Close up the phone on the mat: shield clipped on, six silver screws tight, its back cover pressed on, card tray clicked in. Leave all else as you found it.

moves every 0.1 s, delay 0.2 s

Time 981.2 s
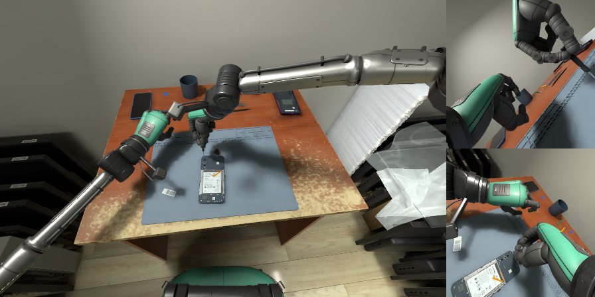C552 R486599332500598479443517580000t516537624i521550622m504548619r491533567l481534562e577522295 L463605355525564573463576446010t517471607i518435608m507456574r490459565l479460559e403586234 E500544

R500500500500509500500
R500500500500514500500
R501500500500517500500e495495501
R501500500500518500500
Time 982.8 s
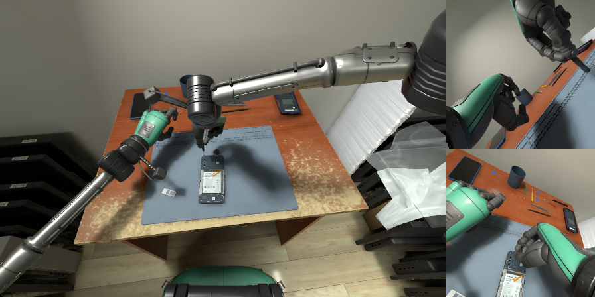C552 R487599332484598486525518595000t516537624i521550622m504548619r491533567l481534562e567521297 L463605355525564573463576446010t517471607i518435608m507456574r490459565l479460559e403586234 E500544

R500500500500518499500
R500501499500518500500
R501500500500518500500
R501500500500515500500
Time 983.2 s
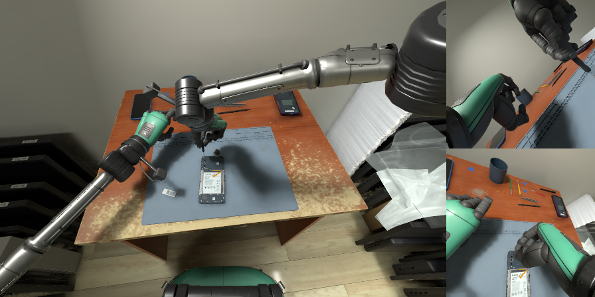C552 R487600333482598490548517586000t517537624i521550622m504548619r491533567l481534562e563522298 L463605356525564573463576446010t517471607i518435608m507456574r490459565l479460559e403586234 E500544

R500500499500512500500
R500500499500507500500
hold
hold
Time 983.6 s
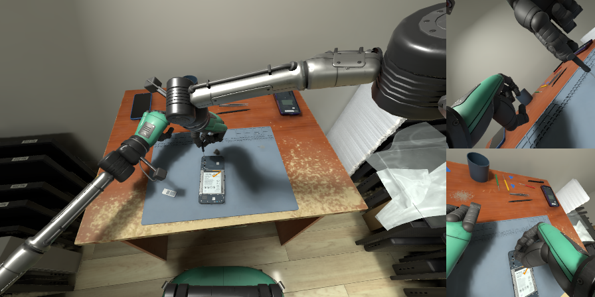C552 R487600333480598494562517576000t517537624i521550622m504548619r491533567l481534562e560523298 L463605356525564573463576446010t517471607i518435608m507456574r490459565l479460559e403586234 E500544

R500499501499501500500
R499498501498501499500
R499497501499497499500
R499497500500491500500
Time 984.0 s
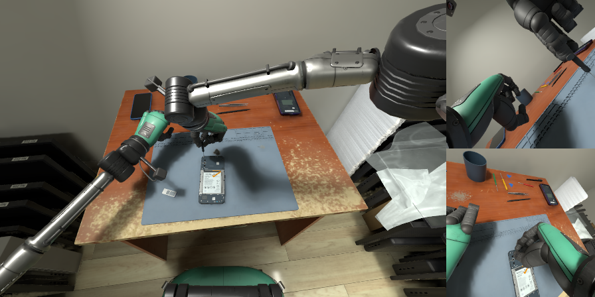C552 R487599333481598492563518575000t516537624i521550622m504548619r491533567l481534562e559523298 L463605356525564573463576446010t517471607i518435608m507456574r490459565l479460559e403586234 E500544

R500497500500481501500e512493499
R500498501500471500500
R500499501500458500500
R499500500500449500500e529497496
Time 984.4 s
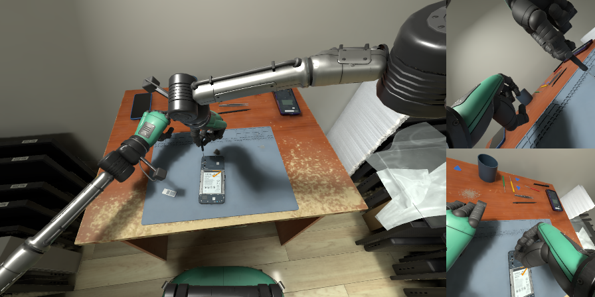C552 R487599333483598488544518588000t516537624i521550622m504548619r491533567l481534562e563521298 L463605356525564573463576446010t517471607i518435608m507456574r490459565l479460559e403586234 E500544

R498500499500444501500
R498499499500443501500e524500495
R498499499500445501500
R498499499501448501500
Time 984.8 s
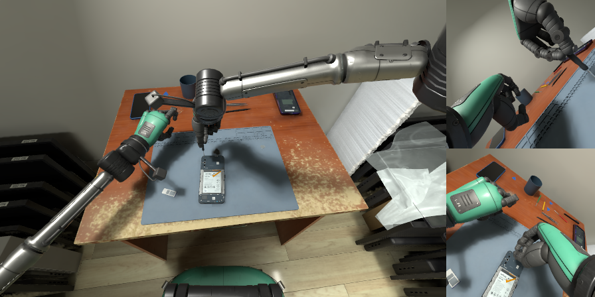C552 R486598332496598479473519594000t516537624i521550622m504548619r491533567l481534562e574520296 L463605355525564573463576446010t517471607i518435608m507456574r490459565l479460559e403586234 E500544

R499501499500450501500
R499500499500450501500
R499500499500449501500e494520502
R499500498500447501500
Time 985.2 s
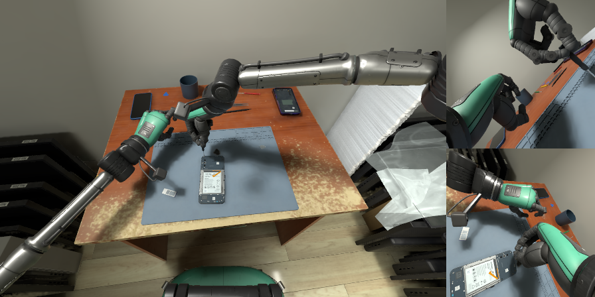C552 R486599332511598482414519547000t516537624i521550622m504548619r491533567l481534562e577526296 L463605356525564573463576446010t517471607i518435608m507456574r490459565l479460559e403586234 E500544

R500499498500445501500
R500500497500443501500
R500500498501443501500e462510505
R500500498501442500500
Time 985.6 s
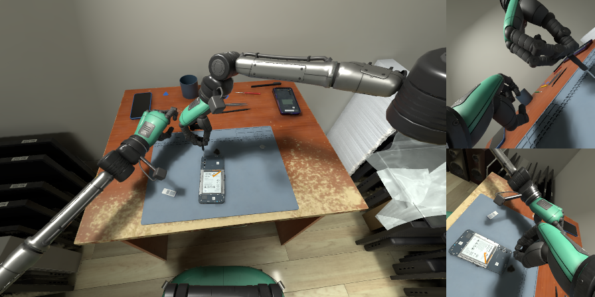C552 R487598331519598492403518484000t516537624i521550622m504548619r491533567l481534562e569534297 L463605355525564573463576446010t517471607i518435608m507456574r490459565l479460559e403586234 E500544

R501499499501442500500
R501500498500442500500
R502500499500446500500e459497496
R502500499501454500500
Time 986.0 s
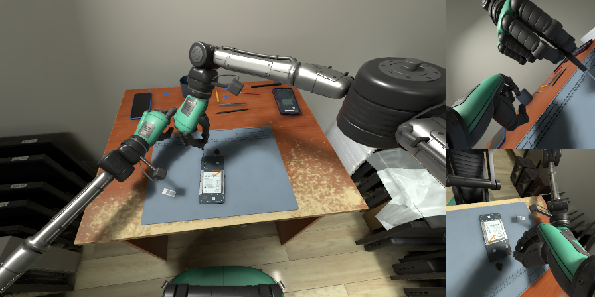C552 R487598332518598508444517419000t516537624i521550622m504548619r491533567l481534562e551536298 L463605355525564573463576446010t517471607i518435608m507456574r490459565l479460559e403586234 E500544

R502500500501467500500
hold
R501501500500498499500
R501502500500506499500
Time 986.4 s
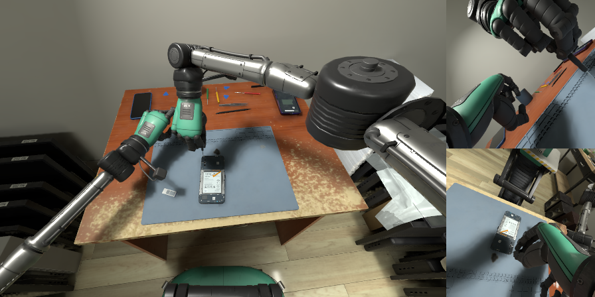C552 R487598332512598516487517402000t516537624i521550622m504548619r491533567l481534562e542535297 L463605355525564573463576446010t517471607i518435608m507456574r490459565l479460559e403586234 E500544

R500502500500507500500
hold
hold
R500499500500502500500
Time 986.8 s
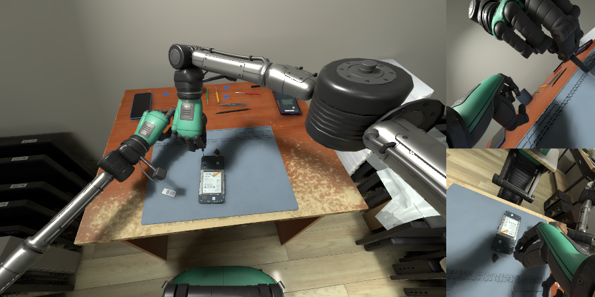C552 R487599332513598515481517403000t516537624i521550622m504548619r491533567l481534562e543536297 L463605355525564573463576446010t517471607i518435608m507456574r490459565l479460559e403586233 E500544

R501500500500504500500
hold
hold
hold
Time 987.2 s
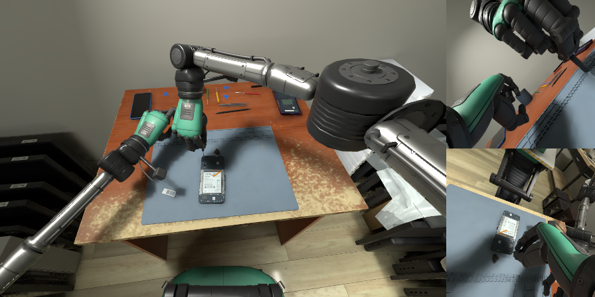C552 R488599332514598514477517404000t516537624i521550622m504548619r491533567l481534562e544536297 L463605355525564573463576446010t517471607i518435608m507456574r490459565l479460559e403586234 E500544

hold
hold
hold
hold
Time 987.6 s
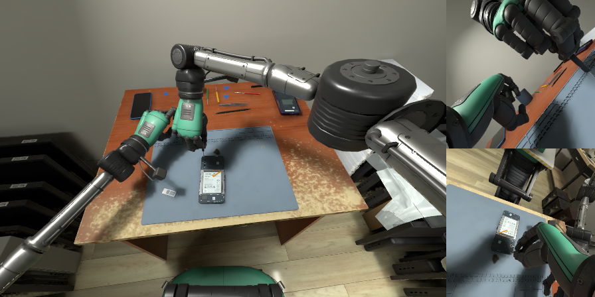C552 R487599332514598514477517404000t516537624i521550622m504548619r491533567l481534562e544536297 L463605355525564573463576446010t517471607i518435608m507456574r490459565l479460559e403586234 E500544

hold
R500499500500502500500
R500499500500504500500
hold
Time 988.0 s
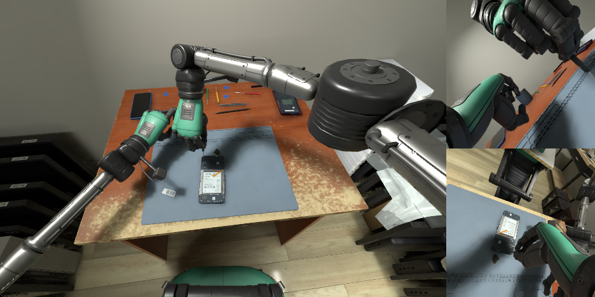C552 R487599332514598514476517404000t516537624i521550622m504548619r491533567l481534562e544536297 L463605355525564573463576446010t517471607i518435608m507456574r490459565l479460559e403586234 E500544

hold
R500500499500502500500
R500500499500504500500
hold
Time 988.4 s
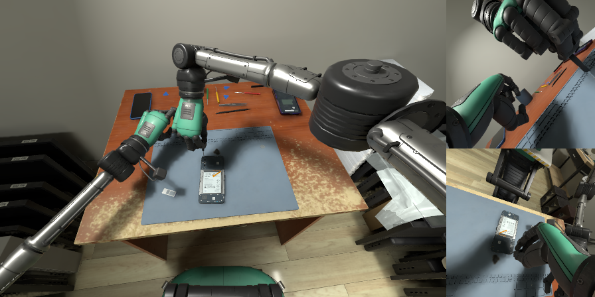C552 R487599332514598514473517405000t516537624i521550622m504548619r491533567l481534562e545536297 L463605355525564573463576446010t517471607i518435608m507456574r490459565l479460559e403586234 E500544

hold
R499500500500502500500
R499500500500504500500
hold
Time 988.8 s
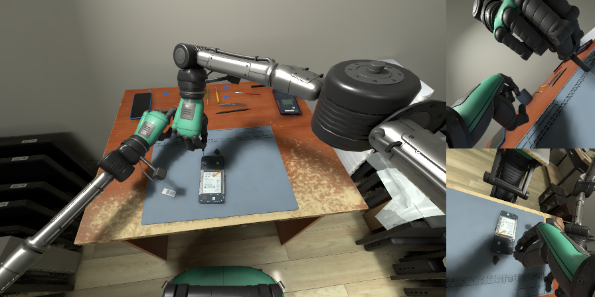C552 R487599332515598513470517406000t516537624i521550622m504548619r491533567l481534562e546536297 L463605355525564573463576446010t517471607i518435608m507456574r490459565l479460559e403586234 E500544

hold
hold
R500499500500502500500
R500499500500503500500
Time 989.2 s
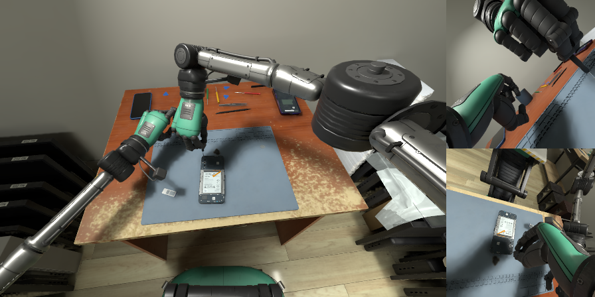C552 R487599332515598513467517407000t516537624i521550622m504548619r491533567l481534562e546536297 L463605355525564573463576446010t517471607i518435608m507456574r490459565l479460559e403586234 E500544

R501500500500503500500
Re501496501
hold
hold
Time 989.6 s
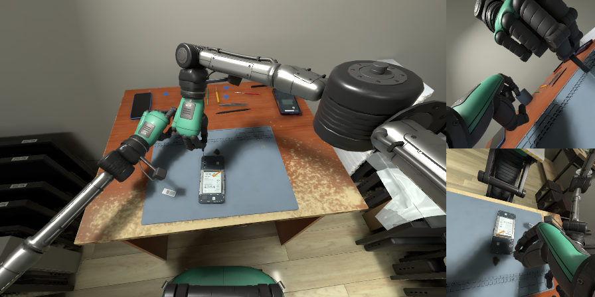C552 R487599332516598512464517408000t516537624i521550622m504548619r491533567l481534562e547536297 L463605355525564573463576446010t517471607i518435608m507456574r490459565l479460559e403586234 E500544

hold
hold
R500499500500502500500
R500499500500504500500
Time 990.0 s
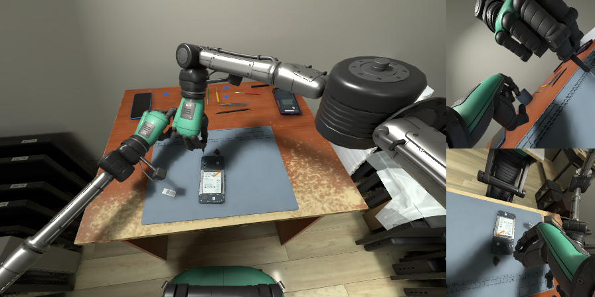C552 R487599332516598512464517408000t516537624i521550622m504548619r491533567l481534562e547535297 L463605355525564573463576446010t517471607i518435608m507456574r490459565l479460559e403586234 E500544

hold
hold
R500501499
hold
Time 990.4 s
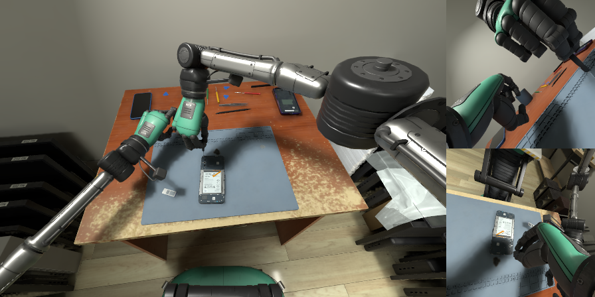C552 R487599332516598512461517410000t516537624i521550622m504548619r491533567l481534562e547535297 L463605355525564573463576446010t517471607i518435608m507456574r490459565l479460559e403586234 E500544

R500501500
hold
hold
hold
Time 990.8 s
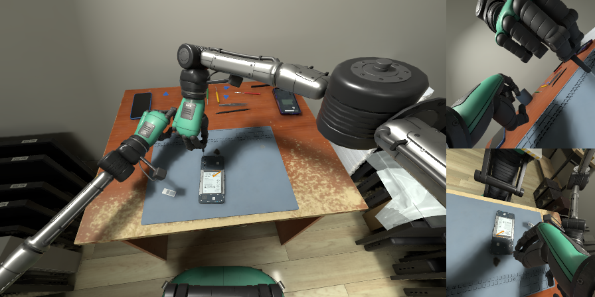C552 R487599332516598512461517410000t516537624i521550622m504548619r491533567l481534562e547536297 L463605355525564573463576446010t517471607i518435608m507456574r490459565l479460559e403586234 E500544

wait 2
R500499500
R500498500
R500498500501501500500
R500499500501502500500
R500500500500503500500
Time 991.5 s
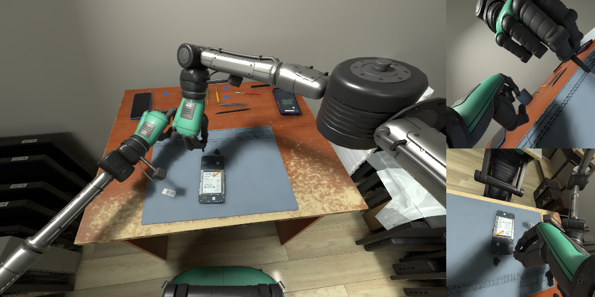C552 R487599332516598512461517410000t516537624i521550622m504548619r491533567l481534562e548535297 L463605355525564573463576446010t517471607i518435608m507456574r490459565l479460559e403586234 E500544

R500500500499504500500
hold
hold
hold
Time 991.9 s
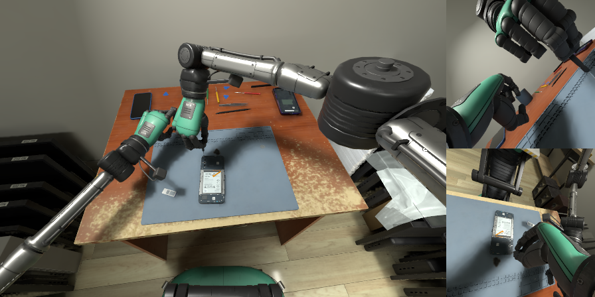C552 R487599332517598511457517412000t516537624i521550622m504548619r491533567l481534562e548536297 L463605355525564573463576446010t517471607i518435608m507456574r490459565l479460559e403586234 E500544

R500500500501502500500
R499500500501504500500
hold
hold
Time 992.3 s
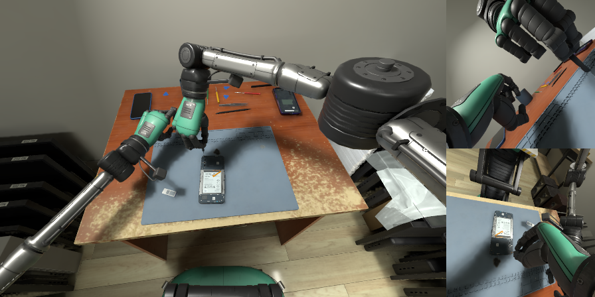C552 R487599332517598511455518412000t516537624i521550622m504548619r491533567l481534562e549536298 L463605355525564573463576446010t517471607i518435608m507456574r490459565l479460559e403586234 E500544

hold
R500500500500502500500
R500500500500504500500
hold
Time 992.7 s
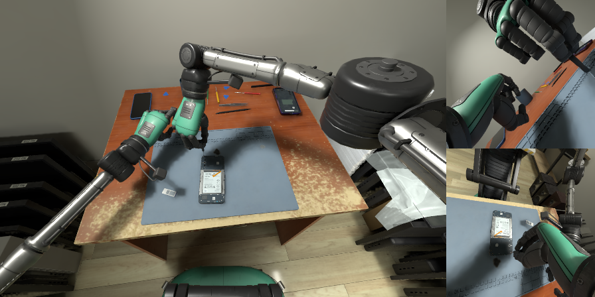C552 R487599332517598511453518413000t516537624i521550622m504548619r491533567l481534562e549536298 L463605355525564573463576446010t517471607i518435608m507456574r490459565l479460559e403586234 E500544

hold
R499500500500502500500
R499500500500504500500
hold
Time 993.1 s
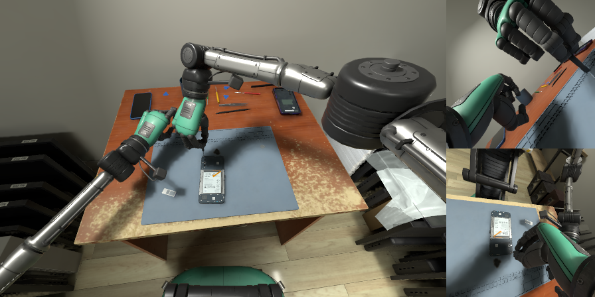C552 R487599332518598510450518415000t516537624i521550622m504548619r491533567l481534562e550536298 L463605355525564573463576446010t517471607i518435608m507456574r490459565l479460559e403586234 E500544

hold
hold
R500500501500502500500
R499500501500504500500
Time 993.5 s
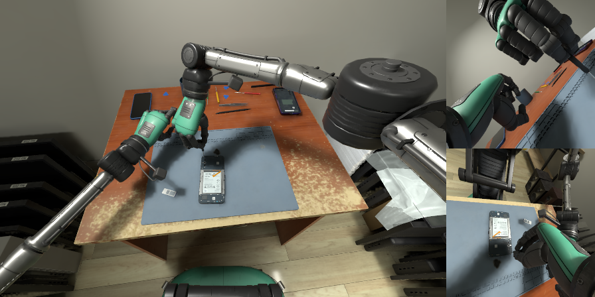C552 R487599332518598510447518417000t516537624i521550622m504548619r491533567l481534562e550536298 L463605355525564573463576446010t517471607i518435608m507456574r490459565l479460559e403586234 E500544

hold
hold
hold
R500500500500502500500
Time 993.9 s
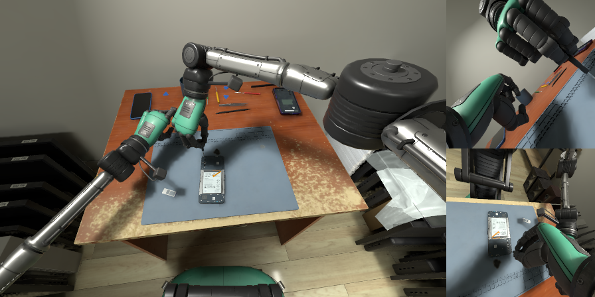C552 R487599332518598509444518419000t516537624i521550622m504548619r491533567l481534562e551536298 L463605355525564573463576446010t517471607i518435608m507456574r490459565l479460559e403586234 E500544

R500500500500504500500
hold
hold
hold
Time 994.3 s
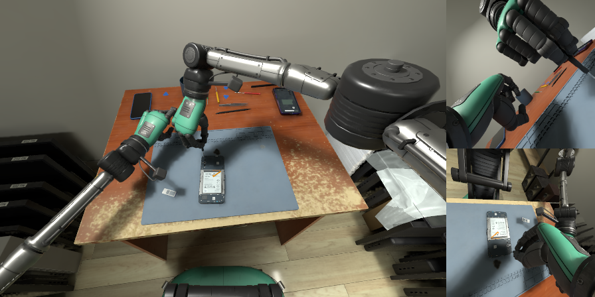C552 R487599332519598508442518421000t516537624i521550622m504548619r491533567l481534562e551536298 L463605355525564573463576446010t517471607i518435608m507456574r490459565l479460559e403586234 E500544

R499500500500502500500
R500500501500504500500
hold
R500499500
hold
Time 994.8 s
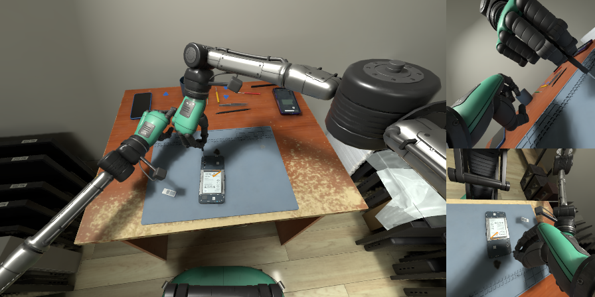C552 R487599332519598508439518423000t516537624i521550622m504548619r491533567l481534562e552536298 L463605355525564573463576446010t517471607i518435608m507456574r490459565l479460559e403586234 E500544

hold
R500500500
hold
R501500499500501500500
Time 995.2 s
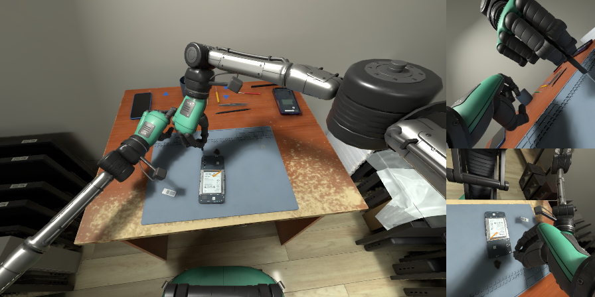C552 R486599332519598508439518423000t516537624i521550622m504548619r491533567l481534562e552536298 L463605355525564573463576446010t517471607i518435608m507456574r490459565l479460559e403586234 E500544

R501499498500503500500
R501499498500503500500
R501499499500502500500
hold
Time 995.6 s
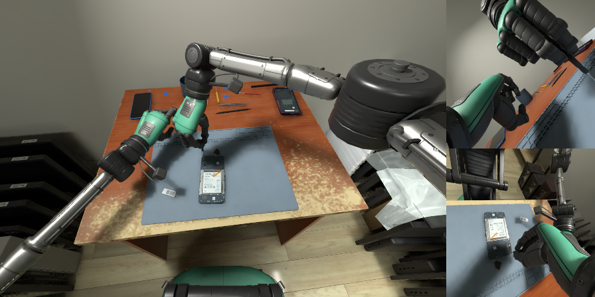C552 R487599332519598507437518425000t516537624i521550622m504548619r491533567l481534562e553536298 L463605355525564573463576446010t517471607i518435608m507456574r490459565l479460559e403586234 E500544

hold
R500501500
hold
hold
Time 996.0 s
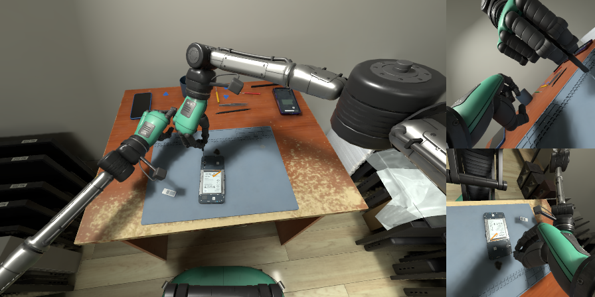C552 R487599332519598507436518425000t516537624i521550622m504548619r491533567l481534562e554536298 L463605355525564573463576446010t517471607i518435608m507456574r490459565l479460559e403586234 E500544

hold
hold
hold
hold
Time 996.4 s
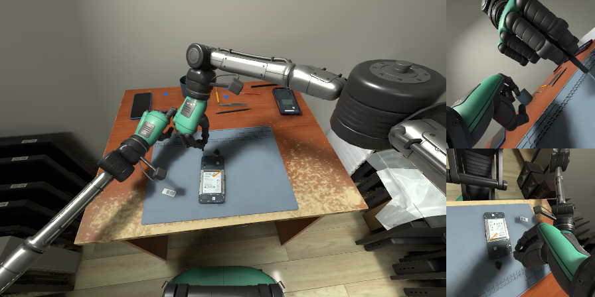C552 R487599332519598507436518425000t516537624i521550622m504548619r491533567l481534562e554537298 L463605355525564573463576446010t517471607i518435608m507456574r490459565l479460559e403586234 E500544

hold
hold
hold
hold
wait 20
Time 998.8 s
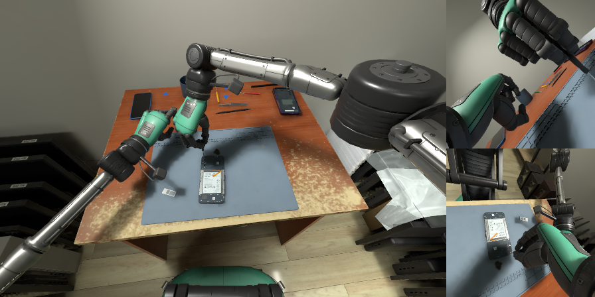C552 R487599332519598507436518425000t517537624i521550622m504548619r491533567l481534562e554537298 L463605355525564573463576446010t517471607i518435608m507456574r490459565l479460559e403586234 E500544

hold
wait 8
R500499500
R500499500500501500500
R500499500500502500500
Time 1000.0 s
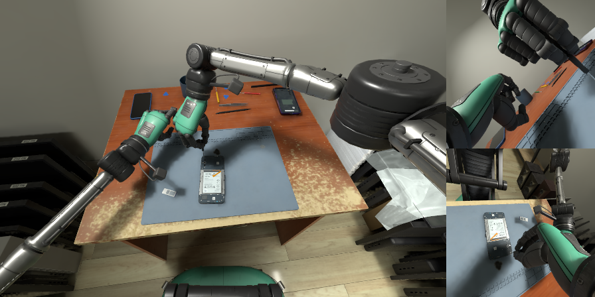C552 R487599332519598507436518425000t516537624i521550622m504548619r491533567l481534562e554536298 L463605355525564573463576446010t517471607i518435608m507456574r490459565l479460559e403586234 E500544

R501499500500504500500
R500500500500504500500
R500500500500503500500
hold
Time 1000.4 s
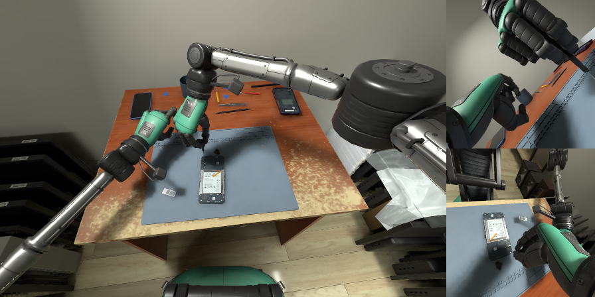C552 R487599332520598506433518428000t516537624i521550622m504548619r491533567l481534562e555536298 L463605355525564573463576446010t517471607i518435608m507456574r490459565l479460559e403586234 E500544

hold
hold
hold
R500500499500502500500
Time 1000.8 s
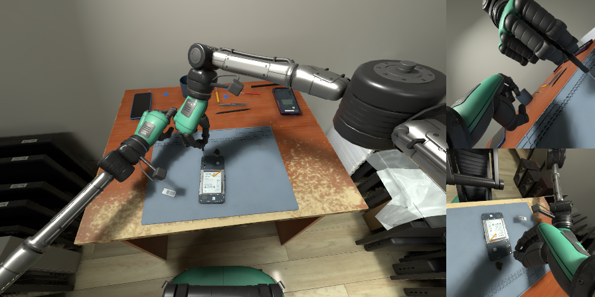C552 R487599332520598506432518429000t516537624i521550622m504548619r491533567l481534562e555537298 L463605355525564573463576446010t517471607i518435608m507456574r490459565l479460559e403586234 E500544

R500500499500504500500
hold
hold
hold
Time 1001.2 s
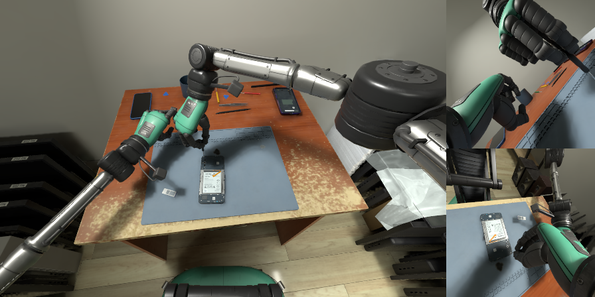C552 R487599331520598505430518431000t517537624i521550622m504548619r491533567l481534562e556537298 L463605355525564573463576446010t517471607i518435608m507456574r490459565l479460559e403586234 E500544

hold
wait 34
R500499499500502500500
R500499499500504500500
hold
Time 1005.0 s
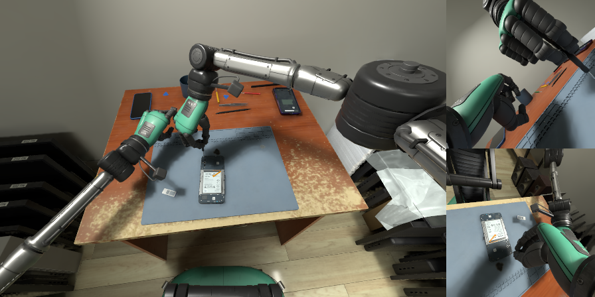C552 R487599331520598505429518431000t517537624i521550622m504548619r491533567l481534562e556537298 L463605355525564573463576446010t517471607i518435608m507456574r490459565l479460559e403586234 E500544

hold
hold
R500500500
R500501500
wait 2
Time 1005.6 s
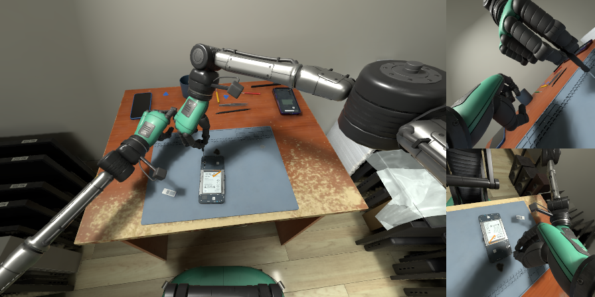C552 R487599331520598505428518433000t517537624i521550622m504548619r491533567l481534562e557537298 L463605355525564573463576446010t517471607i518435608m507456574r490459565l479460559e403586234 E500544

hold
hold
hold
hold
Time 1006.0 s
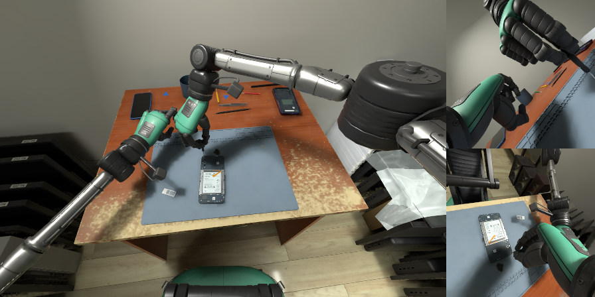C552 R487599331520598505428518433000t517537624i521550622m504548619r491533567l481534562e557537298 L463605355525564573463576446010t517471607i518435608m507456574r490459565l479460559e403586234 E500544

hold
R500499500
R500499500500501500500e501496500
R500499500500502500500
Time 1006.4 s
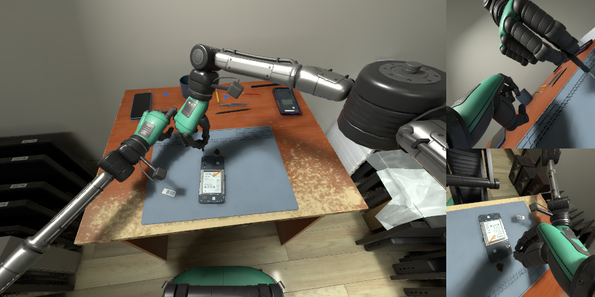C552 R487599331520598505428518433000t517537624i521550622m504548619r491533567l481534562e557537298 L463605355525564573463576446010t517471607i518435608m507456574r490459565l479460559e403586234 E500544

R500499500500504500500
R500500500500504500500
R500500500500503500500
hold
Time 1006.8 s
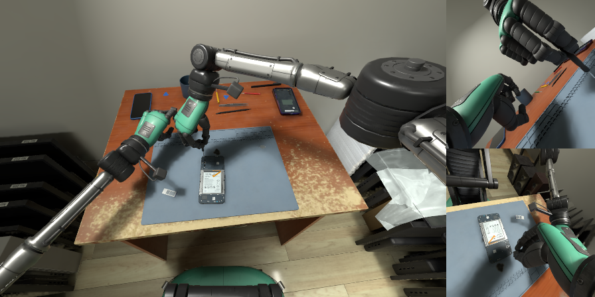C552 R487599331520598504425518437000t517537624i521550622m504548619r491533567l481534562e557536298 L463605355525564573463576446010t517471607i518435608m507456574r490459565l479460559e403586234 E500544

hold
R501500500
R501501500
hold
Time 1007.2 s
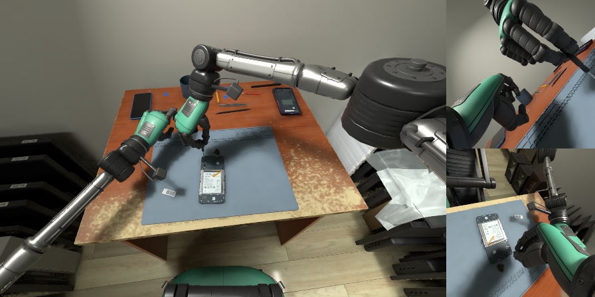C552 R487599331520598503424518437000t517537624i521550622m504548619r491533567l481534562e558536298 L463605355525564573463576446010t517471607i518435608m507456574r490459565l479460559e403586234 E500544

hold
hold
hold
hold
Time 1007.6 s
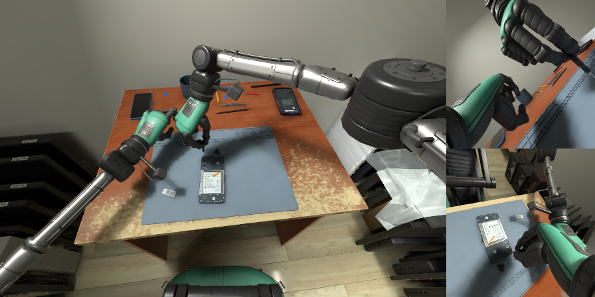C552 R487600331520598503424518437000t517537624i521550622m504548619r491533567l481534562e558536298 L463605355525564573463576446010t517471607i518435608m507456574r490459565l479460559e403586234 E500544

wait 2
R500499500
R500498500
R500498500500501500500
R500499499500502500500
R500500500500503500500
R500500500500504500500
